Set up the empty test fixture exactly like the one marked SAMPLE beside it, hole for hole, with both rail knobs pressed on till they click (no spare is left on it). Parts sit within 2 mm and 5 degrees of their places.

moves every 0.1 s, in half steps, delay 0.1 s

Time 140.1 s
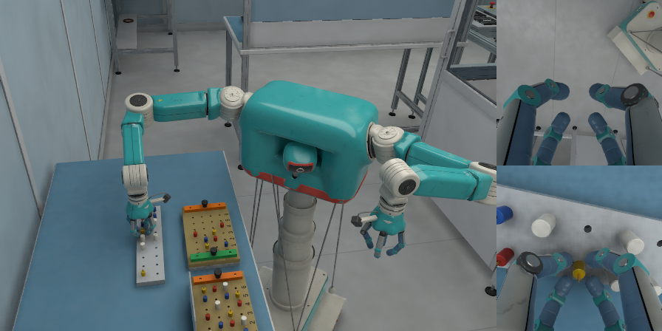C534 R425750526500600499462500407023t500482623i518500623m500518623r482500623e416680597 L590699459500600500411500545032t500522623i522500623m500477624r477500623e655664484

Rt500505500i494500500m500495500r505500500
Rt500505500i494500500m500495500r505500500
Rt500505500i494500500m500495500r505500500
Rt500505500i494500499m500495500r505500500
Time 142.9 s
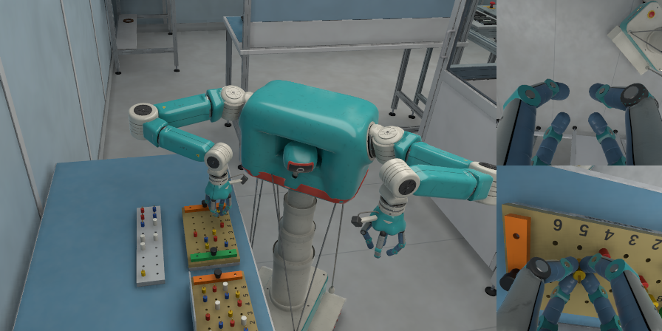C534 R486740541500600499462499407008t500489623i510500623m500511623r489500623e423679577 L590699459500600500411500545032t500522623i522500623m500477624r477500623e656664484

hold
hold
R502504501
R502512501
R502514501
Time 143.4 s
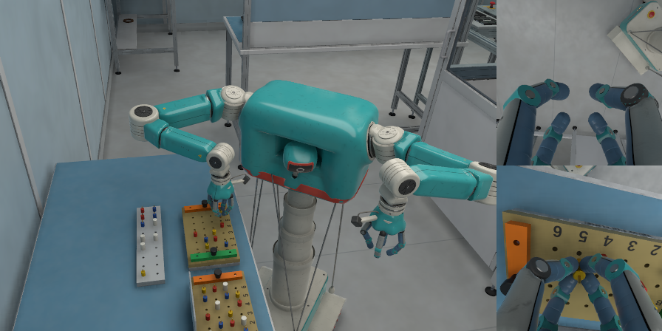C534 R487741541501600499462500407008t500489623i510500623m500511623r489500623e424680576 L590699459500600500411500545032t500522623i522500623m500477624r477500623e656664484

R502512501
R502512501
R500512500
R500510500e501504498
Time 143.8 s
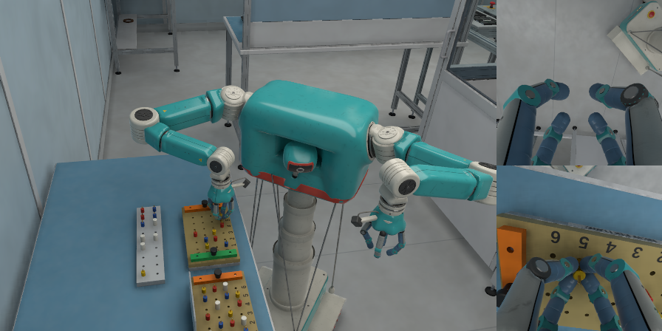C534 R487745541501600499462500407008t500489623i510500623m500511623r489500623e424682576 L590699459500600500411500545032t500522623i522500623m500477624r477500623e656664484

R500508503
R502504501
hold
hold
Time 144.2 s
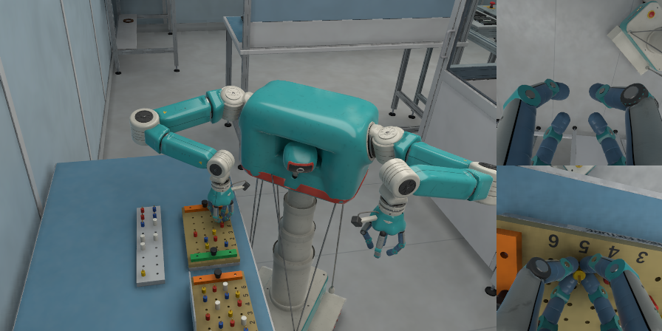C534 R487747541501600499462500407008t500489623i510500623m500511623r489500623e424683576 L590699459500600500411500545032t500522623i522500623m500477624r477500623e656664484

hold
Rt500502499i497500499m500498499r502500499
R500498503t500499500i499500500m500499500r501500500
R500496503t500498500i501500500m500501500r499500500
R499492502t500497500i503500500m500503500r497500500
